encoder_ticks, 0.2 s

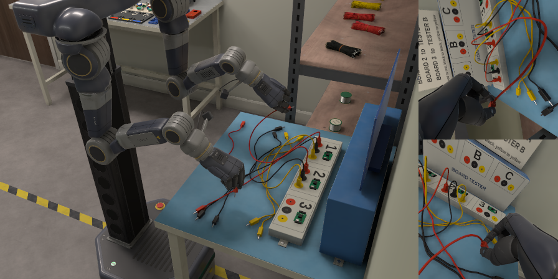R joints -20 2 20 111 7 -69 4, 477 -158 81, 12 16 -98, 99 -1 12, 0, tips 15 36 125, 16 58 126, 7 45 63, -10 43 56, -22 42 50. L joints -10 7 -5 114 -21 -73 -45, 498 198 138, 38 64 -67, -78 61 14, 0, tips 15 -39 124, 20 -59 126, 7 -46 63, -10 -43 56, -22 -42 51. Torso joints 612. Base. Camera 850 -964 896, -39 70 -59, 89 45 -5
1817,2069,2272,3315,2123,1267,2092,0,15,36,125,16,58,126,7,45,63,-10,43,56,-22,42,50,1931,2129,1991,3341,1813,1219,1536,0,15,-39,124,20,-59,126,7,-46,63,-10,-43,56,-22,-42,51,612,0,0,2048

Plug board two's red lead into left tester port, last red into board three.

1833,2118,2286,3262,2169,1274,2107,0,16,46,122,18,48,123,7,45,63,-10,43,56,-22,42,50,1970,2182,2011,3308,1936,1226,1384,0,20,-58,117,19,-39,118,7,-46,63,-10,-43,56,-21,-42,51,612,0,0,2048
